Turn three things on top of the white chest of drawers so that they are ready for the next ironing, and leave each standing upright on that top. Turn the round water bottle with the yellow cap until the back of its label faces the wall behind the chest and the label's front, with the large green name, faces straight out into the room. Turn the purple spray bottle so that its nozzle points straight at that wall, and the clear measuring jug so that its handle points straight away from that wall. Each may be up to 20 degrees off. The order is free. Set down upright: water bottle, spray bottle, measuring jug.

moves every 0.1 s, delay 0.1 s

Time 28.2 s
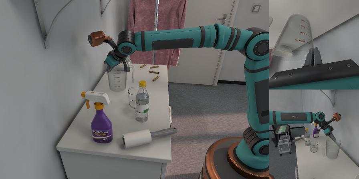C531 R465604475459578548430507428005

R501507508501521500500
R502508506501516500500
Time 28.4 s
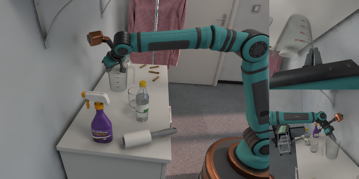C531 R465605476465578553422507438005

R502508503501510500500
R502507501
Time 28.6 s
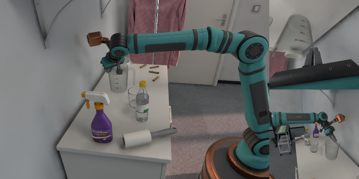C531 R465607477468577555418507443005

hold
R502501500500500499540
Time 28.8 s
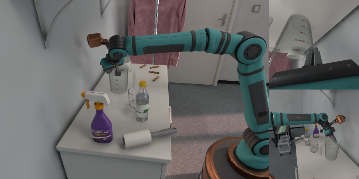C531 R465608477470577556417507445005

hold
hold
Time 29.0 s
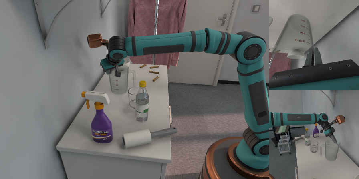C531 R466608477470577556417508445028

R501499500500500500500
hold
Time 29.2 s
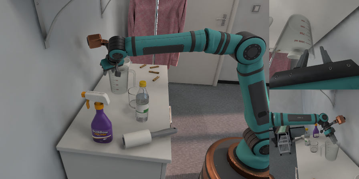C531 R465608477470578556417508445045

hold
R503495497
R505490494
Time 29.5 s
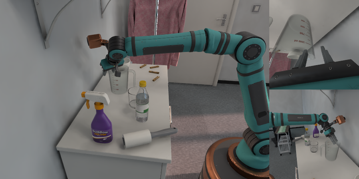C531 R465608477470578556417508445045

R510481488
R517473483
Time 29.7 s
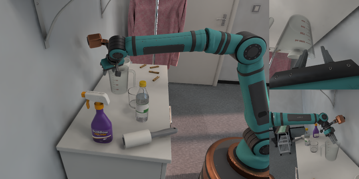C531 R467606475470578556417508445045

R527465480
R537461480
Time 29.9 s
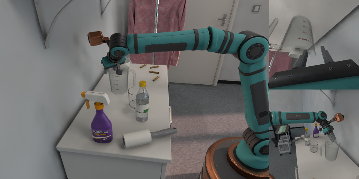C531 R471600472470577556417508445045

R543462484
R544467488
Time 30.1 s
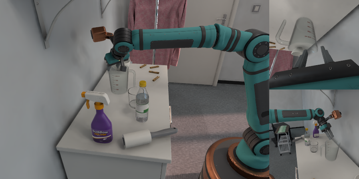C531 R478594469470577556417508445045

R536476493
R525484495
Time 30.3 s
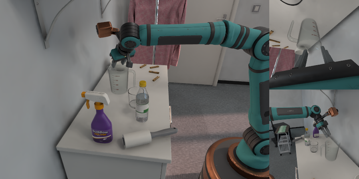C531 R483591468470577556417507445045

R515491497
R510493498
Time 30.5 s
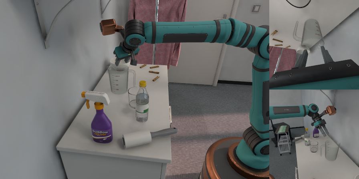C531 R485590468470577556417508445045

R507495499
hold
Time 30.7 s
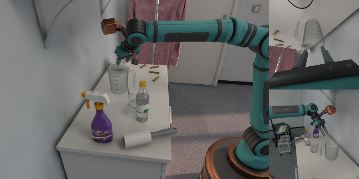C531 R486589468470578556417508445045

hold
hold
